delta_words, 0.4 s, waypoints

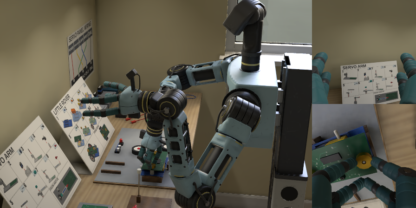R -27 900 1646, -17 98 9, -48 0 -88, 18, tips 18 -17 130, 19 17 130, -19 5 126, -19 -4 125. L -161 495 1276, -93 7 37, 37 -3 93, 112, tips 19 66 131, 19 -66 131, -19 -66 131, -19 66 131. Base. Camera 980, 0 37 93, 100 0 0

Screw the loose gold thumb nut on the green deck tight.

R right 5 away 6 cw 27 close 15t500532481i500455466m500469475r500531475 L right 0 tipaway 0 B500500500
